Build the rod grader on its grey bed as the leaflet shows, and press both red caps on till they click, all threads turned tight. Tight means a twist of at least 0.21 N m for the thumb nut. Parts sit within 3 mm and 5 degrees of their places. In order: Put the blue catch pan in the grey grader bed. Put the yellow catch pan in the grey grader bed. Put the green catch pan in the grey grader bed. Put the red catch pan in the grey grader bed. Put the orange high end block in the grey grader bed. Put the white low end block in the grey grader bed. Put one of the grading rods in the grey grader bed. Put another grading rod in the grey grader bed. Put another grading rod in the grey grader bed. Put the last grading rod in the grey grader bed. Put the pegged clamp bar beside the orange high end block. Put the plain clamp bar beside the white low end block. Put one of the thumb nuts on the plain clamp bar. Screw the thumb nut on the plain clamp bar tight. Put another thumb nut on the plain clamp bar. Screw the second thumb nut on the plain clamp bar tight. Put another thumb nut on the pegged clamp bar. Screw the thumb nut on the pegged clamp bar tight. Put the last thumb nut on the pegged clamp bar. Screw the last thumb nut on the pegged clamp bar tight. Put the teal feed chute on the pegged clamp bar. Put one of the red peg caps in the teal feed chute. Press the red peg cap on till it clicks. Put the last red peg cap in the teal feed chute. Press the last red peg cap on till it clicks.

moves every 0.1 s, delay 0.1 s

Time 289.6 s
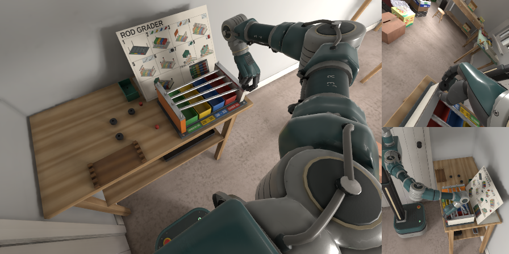C559 R556633387500600501578500437030t517526624i523570624m506571625r490543556l478542551e574558334 E468559

R498499498501445500500
R499498497500445500500
R499499497500445499500i500499500
R499499498500445500500t499498500r500499502l500499501
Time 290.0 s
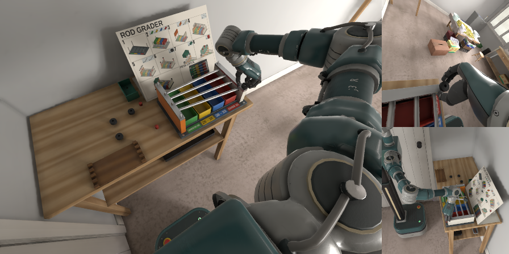C559 R556632387500600501599500515029t517526624i523569625m506571625r490543556l478542551e586556326 E468559

R500500497500445500500i500501500r500498504l501498503
R500500497501445500500t499498500
R501499497501447500500t498502500i501499500m500497500r500499508l501498507
R501499498501458500500t498504500i501493500m500492500r500499507
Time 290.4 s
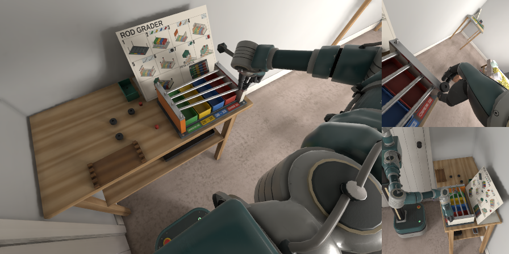C559 R556632386500600501556499583031t516524624i523570625m506570625r490541561l479540555e600557311 E468559

R501499499500472500500i500491500m500490500
R500500500500486501500t500504500i500497500m501500500
R499500499t500503499i499501500m500498499
Rt501512497i499499499m500496498r500501498l500500499
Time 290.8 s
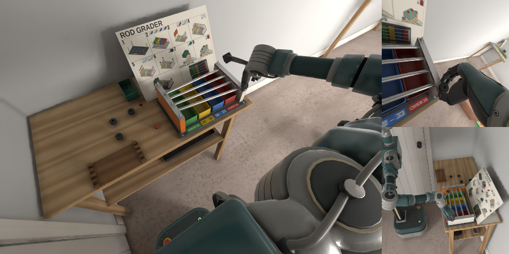C559 R556632387500600501532499595024t515526625i524564625m506567626r490540566l479539559e604557306 E468559

Rt502517495i499494498m500490496r500500497l500500497
R500499499500504500500t501509498i500497499m500494498l501500497
R499499499500522500500t501509498m500493498r500500497
R499499500500542500500t501511497i499496499m500492497r500500497l501501498
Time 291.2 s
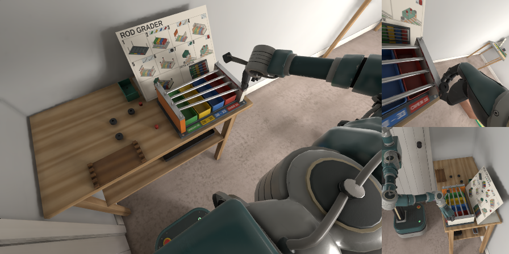C559 R556632386500600501538500592023t515528624i524564625m506567626r490540563l479539557e604557306 E468559

R498500500500552500500t501513497i499495499m500491497l501500498
R498499500500554500500t502515496i499494499m499490496r500500497l500500498
R498499500500554500500t503517495i499494498m499489496l500500498
R499499499499554500500t503518495i499493498r500501497l500500498
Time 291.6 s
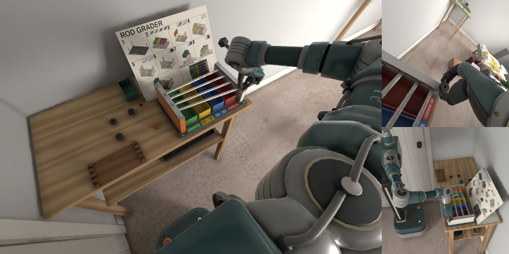C559 R556633387499600502595500532022t514529624i524564625m506567626r490540560l479539554e589558323 E468559

R499499500499554500500m500488496l500501498e464493530
R498500500499554500500t503517495r500501498
R498499500500554500500
R499500500500554500500
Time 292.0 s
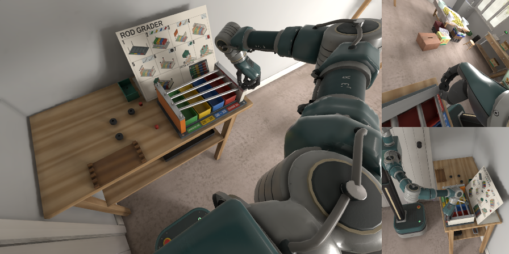C559 R556633387500600501589500454021t515530624i524565625m506568626r491541557l479540552e576557333 E468559

R499500500500554501500t502515495i498492498m500487495r499501499l500501499
R499499500500554501500
R499500500500553501500
R499500500501553501500i498491497r500501499l500501500
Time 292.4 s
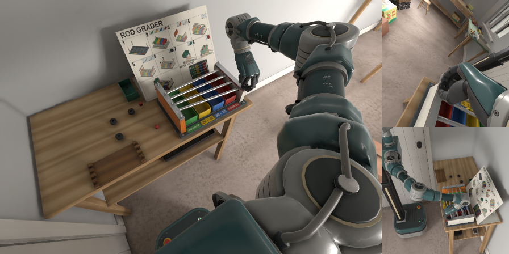C559 R557633387501600500538500408021t516531624i524565625m506568626r490542556l478541551e570561336 E468559

R498499500501554501500
R499500500501554501500
R499500500501554501500t498514495
R499499500501554500500e530496482
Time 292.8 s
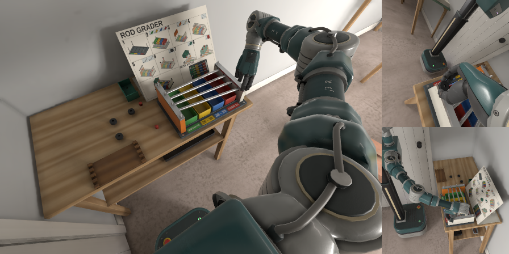C559 R557633386501600500461500408021t518531624i524566625m506567626r490543556l478542551e572564335 E468559

R499499499501554501500
R499499499501550501500t498511497i499493498m500491497
R499499500501528501500t499504499i500498499m500497499
R499499501501501501500t501500500i500501500m500501500
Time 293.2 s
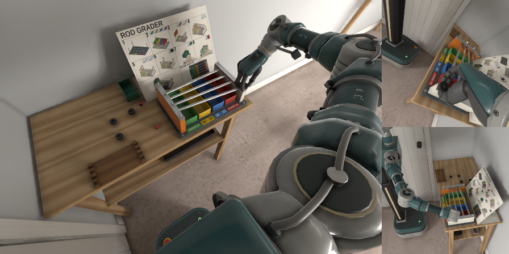C559 R557633386501600499410500457022t518530624i524565625m506567625r490543556l478542551e587562325 E468559

R499499502501473500500t501500500i500502500m500502500
R498499502501454500500t500499500i500503500m500502500
R498500501500446500500t499498500i500502500m500503500
R499499500500444500500t499497500i500502500m500503500
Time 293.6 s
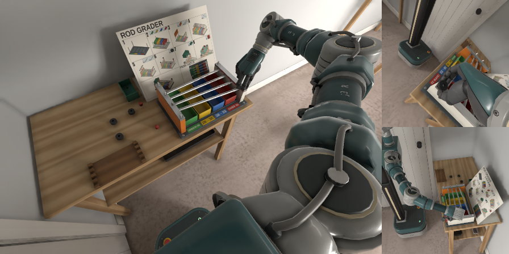C559 R557633387500600500438500422026t519528624i524570625m506569625r490543556l478542551e581563329 E468559

R499498499500444500500i499501500
R500498498500444499500e482493509
R500499498501444499500
R499498499500444499500i500498500
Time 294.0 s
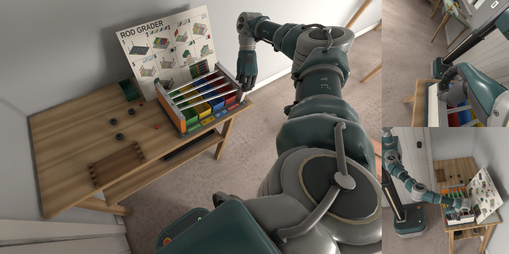C559 R557633387500600501516501401031t518526624i523572625m506572626r490543556l478542551e570562336 E468559

R498499498500444499500
R498499498500444499500
R499499498500445500500
R499499498500445500500
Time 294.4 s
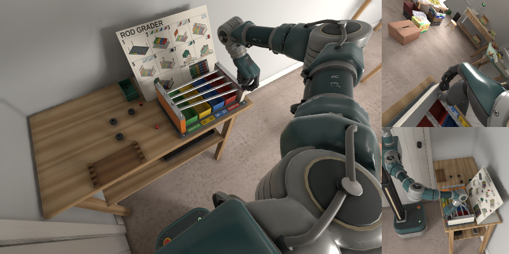C559 R556633387500600501584501446031t518525624i523571625m506572626r490543556l478542551e574559334 E468559

R499499498501445500500e527492483
R499499497501445499500r500500501l500500501
R499499497500445499500t498498500r500500503l501498503
R500499497500445500500r500499504l500499503
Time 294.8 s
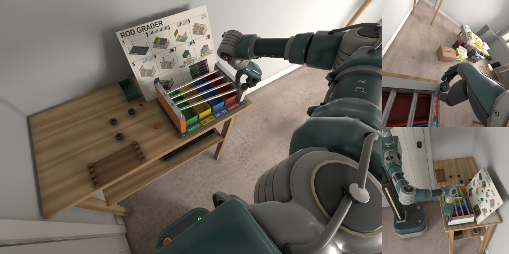C559 R556633387500600501597500526031t518525624i523570625m506572626r490542556l478542551e586556326 E468559

R500499498500445500500r500499502
R501499498501448500500t498501500i500498500m500497499r500498507l501498506
R501499498501459501500t499507500i500492500m500491499
R501499498500472501500t499500500i500499500m500499500
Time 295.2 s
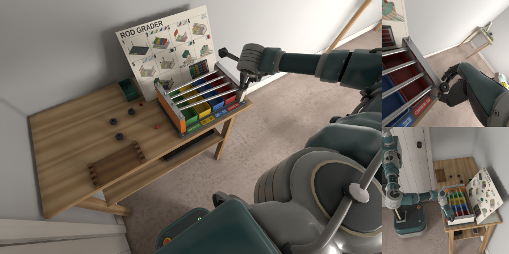C559 R556633386500600501545499590028t515526624i524568625m506569625r490540564l479539558e602557309 E468559

R500499499500486500500t500506499i500498499m500497499r500500501l500500501
Rt501512497i499497499m500495498r500500497l500500498
Rt501519495i499491498m500490497l501500497
R500499499501500501500r500500497
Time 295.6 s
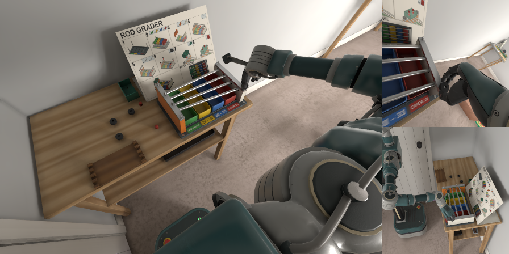C559 R556633386501600500533499594022t515529624i523565625m506568625r490540564l479539558e604557306 E468559

Rt502517495m500490497r500500497l501501497
R501499499500500500500t502518495
Rt501512497i500497499m500493498r500500497l500500498
Rr500501497l500500498
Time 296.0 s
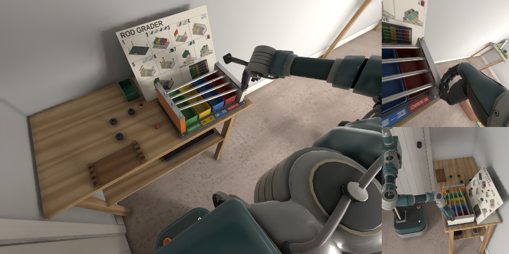C559 R556633386500600501532499595021t516529624i523563625m506567625r490540560l479539555e604557306 E468559

R500500500500504500500l500500498
R499500500500523500500r500501498l500501498
R499500500500542500500t501514496i499496499m500492497r500501498
R498500500500551500500t501516495i499495499m499491497l500501499
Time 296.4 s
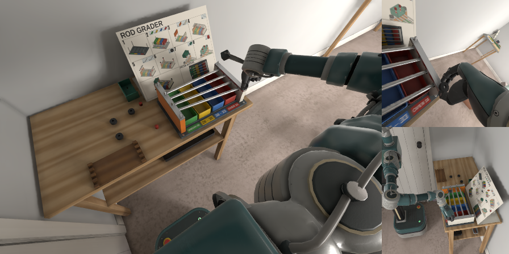C559 R556633387500600501560500580021t516529624i524564624m506567625r490541557l479540552e599557313 E468559

R499500500500554500500t501518494i499494498m499490496r499501499l500501499e466497539
R499500500500554500500r499501499
R499500499499554499500l500501499
R499500499499554500500r500501499e466501528
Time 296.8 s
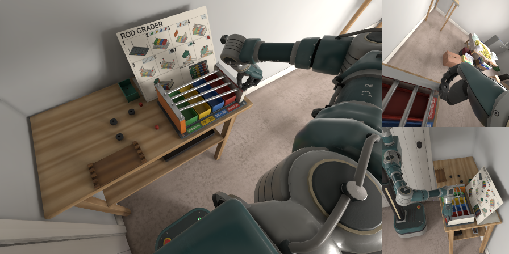C559 R556633387499600502597500522020t515530624i524563624m506567625r490542556l478541551e589556324 E468559

R499500499499554500500
R499499499500554500500
R499500499500554500500
R498500499500554501500
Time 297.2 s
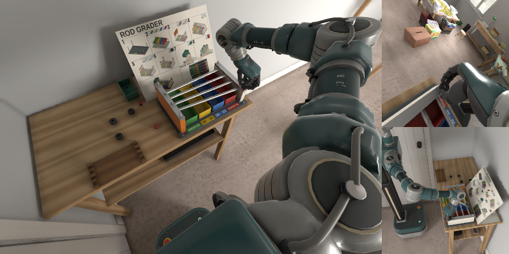C559 R557632387500600501584500445020t516531623i524564624m506568625r490543556l478542551e576557333 E468559

R498500499500554501500
R498500499500553501500t501515495i498492498m500488496
R498500500500553501500
R498500500501554501500
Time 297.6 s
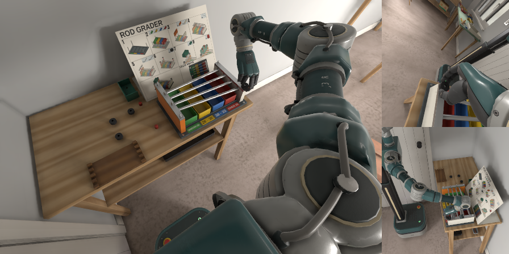C559 R557633387501600500519500402020t517532623i524565625m506568625r490543556l478542551e570561336 E468559

R498500499501554501500
R498500499501554501500t498514496
R498500499501554501500
R498500499501554501500e537494476
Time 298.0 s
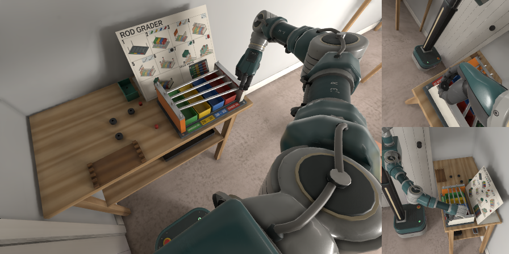C559 R557633386501600500443500418020t518531623i524565625m506568625r490543556l478542551e575564333 E468559

R498500500501550501500t498511497i499493498m500492497
Rt499504499i500498500m500497500
R498499501501500501500t500500499i500501500m500501500
R498500503501473500500t500499500i500502500m500502500
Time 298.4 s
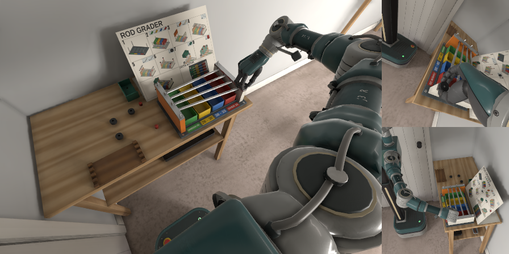C559 R557633386500600500410500457021t518530624i524565625m506568625r490543556l478542551e588561324 E468559

R497500503501454500500t499499500i500503500m500502500
R497500501500446500500t499498500i499502500m500503500
R498500500500444500500t499498500i499501500
R499499499500444499500m500501500
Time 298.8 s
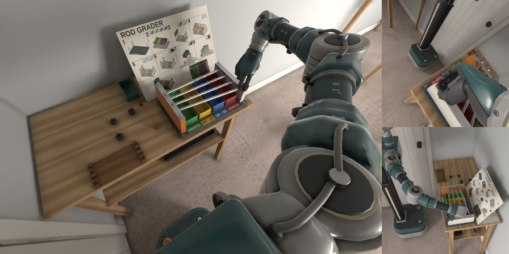C559 R557633387499600500465500406028t518528624i523572625m506571625r490543556l478542551e573564334 E468559

R500499498500444499500t500499500i500498499e481493510
R500499498500444499500
R499499499501444499500
R498499498500443500500i500497500
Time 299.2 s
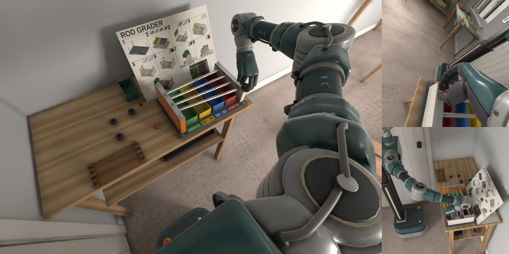C559 R557633387500600501536501407029t518527624i523571625m506571625r490543556l478542551e570561336 E468559

R498499498500444500500i500498500
R499499498501445499500
R499499498501445499500i500498499m500499499
R499499498500445499500i500499500
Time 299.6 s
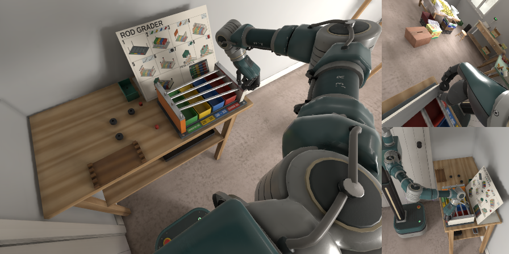C559 R556633387500600501593501464028t518527624i523569625m506571625r490543556l478542551e577558333 E468559

R499499497500445500500i500500501m500499500
R499499497500445500500i500500501
R500499497500445500500
R500499498501445500500t499498500i500501500r500499502l500499501
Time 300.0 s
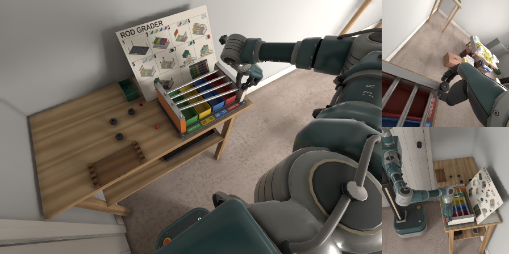C559 R556633386500600500584500554028t518527624i523569625m506571625r490543556l478542551e593556319 E468559

R500499498501447500500t497499501i500497500m500497500r500497510l501497509
R501500498501458500500t497502501i500495500m500492500r500498510
R501500498500472501500m500495500l501499507
R500499499500486501500t500505500i500495500m500498500
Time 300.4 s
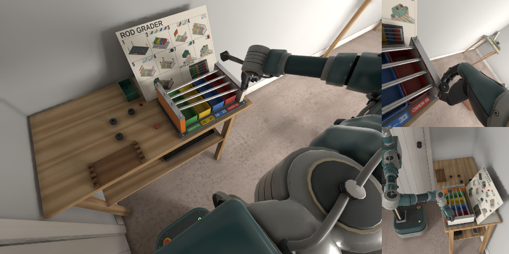C559 R556633387501600501540499592025t515527625i523566626m506567626r490540565l479538559e602557309 E468559

Rt500503499i500498499m500498499
Rt501511497i499495499m500494498r500500498l500500498
R500500499t501515496i499494498m500492497r500500497
R500499499500504500500t501517495i499493498m500491497l501500497
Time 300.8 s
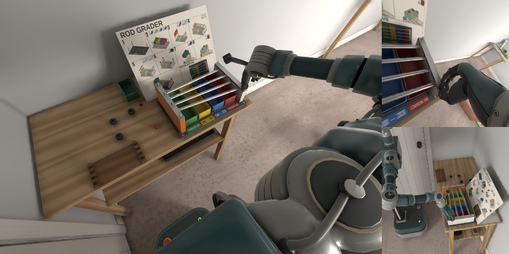C559 R556633386500600501532499595021t516528624i523563625m506566625r490540564l479539558e604557306 E468559

R500499499500522500500t501522493i499491497m500489496r500500497l501501497
R499500499500542500500r500500497
R499500500500552500500t502523492i499490497m500487495l500500498
R499499500500554500500t503525491i498489496m499485494r500500497l500500498
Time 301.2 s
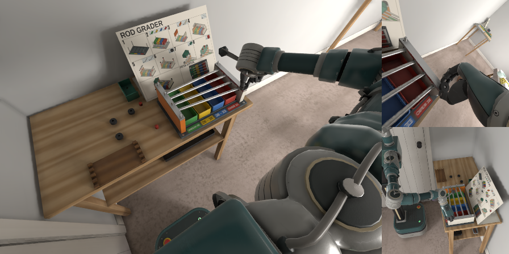C559 R556633387499600501575500566020t514530624i524562625m506566625r490540561l479540555e596557316 E468559

R499499499500554500500t504528489i498488496m499484493l500500498e464495537
R499499499499554500500t505531487i497486495m499482492r500501497l500501498
R499499499499554500500l500501498
R499499499499554500500r500501498l500501498
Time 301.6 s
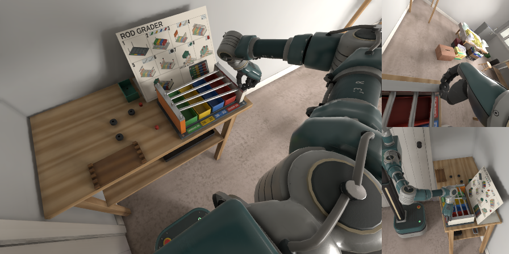C559 R556634387500600501600500492019t514531624i523563625m506566625r490541558l479540553e582557329 E468559

R498499499499553500500r500501498e471505518
R498499499500553501500
R498499499500554501500
R498499499500554501500r499501499l500501499
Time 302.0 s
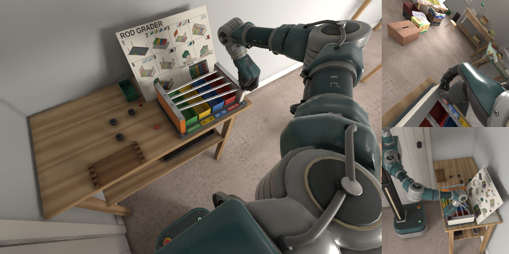C559 R557634387501600501571500430019t515531624i523563625m506566625r490542556l478541551e574559334 E468559

R497499500500554501500
R497499500501554501500
R497500500501553501500
R498500500501553501500t503528488i498484494m499481492
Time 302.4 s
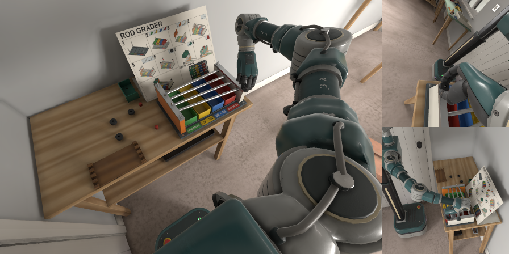C559 R557634386501600500490500401019t516531624i524564625m506567625r490543555l478542551e570564336 E468559

R498499500501554501500
R498499500502554501500
R498500500502554501500
R498499500502550501500t501522492i497488496m499486495
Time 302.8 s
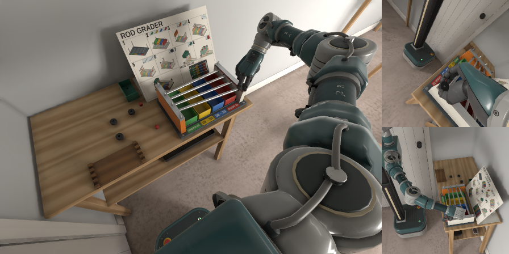C559 R557634386501600499428500430019t517531624i525563625m506566625r490543555l478542551e579564331 E468559

R498499501501528501500t500508498i499496499m500496499
R498499502501500501500t499500500i500501500m500501500
R498499503501473501500t500499500i501502500m501502500e475503521
R498500503501454501500i500502500m500503500
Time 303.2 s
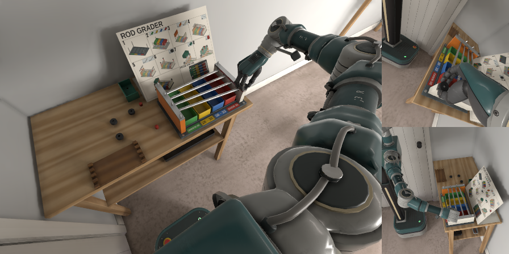C559 R557634386500600499414500450022t519529624i525565625m506567626r490543555l478542551e587563324 E468559

R498499503501446500500t498498500i500502500m500503500
R498499501501444500500t498494500i499503500m500505500r500499502l500499501
R500499499501444500500t498494500i499502499m500503500r501497503
R500499499501444499500i498501499m500501500r500498506l500499504
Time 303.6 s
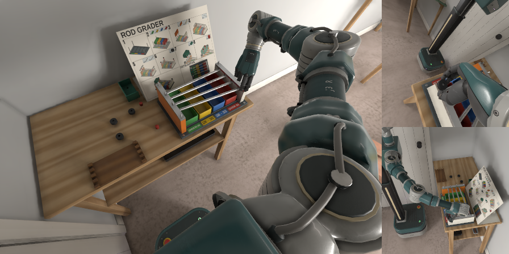C559 R557633387499600500475500403031t517525624i525572626m506571626r490542556l478541551e573564334 E468559

R499499498500444499500t498498500r500499504l501497505
R498499498500443499500r500500503l501498506e500490501
R499499499500444499500r500501504l501499504
R499498498500445500500i500499500l500501503
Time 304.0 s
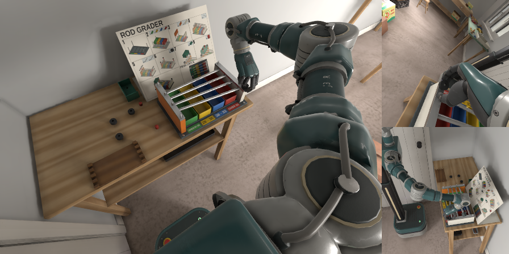C559 R556633387500600501555501417035t515522624i523572625m506572626r490540562l478539557e571560336 E468559

R499499498500445500500r500501503l501500502
R499499498501445500500r500500502
R499499498501445500500
R499499497500445499500r500499501
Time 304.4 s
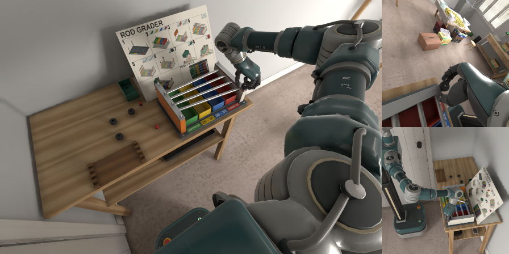C559 R556633387499600501600501495035t515522624i523572625m506572626r490541565l479539559e583557329 E468559

R499499497500445499500
R500499497501445500500
R501499498501445501500
R501499498500447500500t500502500i501499500m500497499
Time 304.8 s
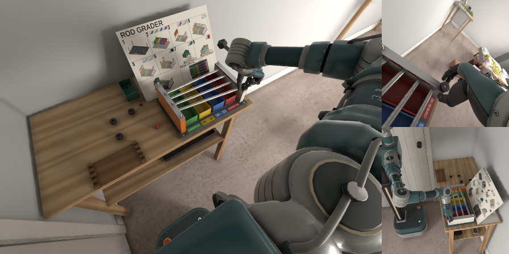C559 R556633386500600501578500563034t515522624i523571625m506571626r490540566l479539559e593556319 E468559

R500499498501458500500t500508500i501493500m500491499
R500499499501472500500t500511500i500489500m500489500
R500500499500486501500t500502500i499500500m500499500
R500500499500496501500t501510497i499499499m500497498r500500498l500501499
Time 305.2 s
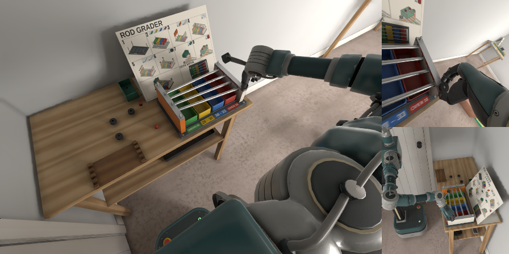C559 R556633387501600501534499594022t515528625i524564625m506566626r490540566l479539559e603557307 E468559

Rt502522492i499495498m500491495r500500497l500500497
Rt502528488i499488496m500487494
R500499500500504500500t502525490i499491497r500500497l501500497
R500499500500522500500t502525490i499491497m499486494r500500497l501501497
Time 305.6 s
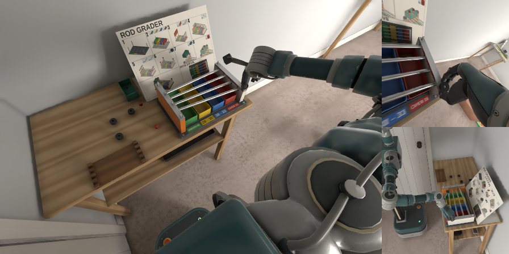C559 R556633386500600501534499594019t516531623i523564624m506566625r490540563l479539557e604557307 E468559

R499499500500541500500
R499499500500550500500r500500497l500500498
R499499500500552500500l500500498
R499499500500552500500t501524490r500501497l500500498
